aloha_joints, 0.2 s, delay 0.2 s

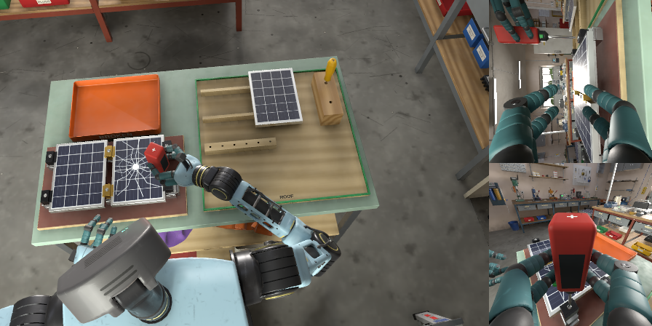R joints 9 37 -29 130 45 -38 83, 472 -19 1128, 60 75 -26, 78 -62 3, 34, tips 18 -25 130, 19 26 131, -19 25 131, -19 -25 131. L joints -22 77 -46 134 92 43 -54, 360 171 1021, 88 -46 -14, -12 7 -99, 36, tips 19 26 131, 19 -26 131, -19 -26 131, -19 26 131. Torso joints 823. Base. Camera -80 -133 2145, 44 -11 -89, -23 -97 1
[-0.376, 1.342, -0.808, 2.346, 1.607, 0.752, -0.939, 0.32, 0.019, 0.026, 0.131, 0.019, -0.026, 0.131, -0.019, -0.026, 0.131, -0.019, 0.026, 0.131, 0.151, 0.637, -0.513, 2.261, 0.786, -0.656, 1.443, 0.31, 0.018, -0.025, 0.130, 0.019, 0.026, 0.131, -0.019, 0.025, 0.131, -0.019, -0.025, 0.131, 0.823, 0.000, 0.000, 0.000]

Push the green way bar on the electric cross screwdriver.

[-0.375, 1.341, -0.807, 2.344, 1.609, 0.750, -0.939, 0.32, 0.019, 0.026, 0.131, 0.019, -0.027, 0.131, -0.019, -0.027, 0.131, -0.019, 0.027, 0.131, 0.125, 0.644, -0.528, 2.237, 0.787, -0.610, 1.415, 0.18, 0.019, 0.012, 0.111, 0.019, -0.027, 0.088, -0.019, -0.028, 0.089, -0.019, 0.027, 0.091, 0.823, 0.000, 0.000, 0.000]
